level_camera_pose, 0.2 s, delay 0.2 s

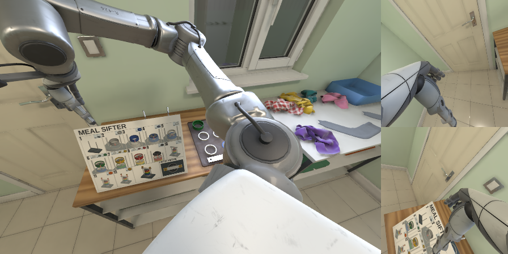R -335 245 301, 0 100 0, -78 0 63, 104, tips 9 -10 133, 25 112 135, 7 113 135, -11 113 131. L -620 254 -158, 0 100 0, 78 0 -63, 104, tips 9 10 133, 25 -112 135, 6 -113 135, -11 -113 131. Base. Head -51 45. Camera 625, 0 71 71, 100 0 0
R416561325500600500422500563104t500500500i500500500m500500500r500500500 L345563210500600500578500437104t500500500i500500500m500500500r500500500 B500500500 E500500

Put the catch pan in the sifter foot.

R416561325500600500422500563083i494500499m498446475r500449484
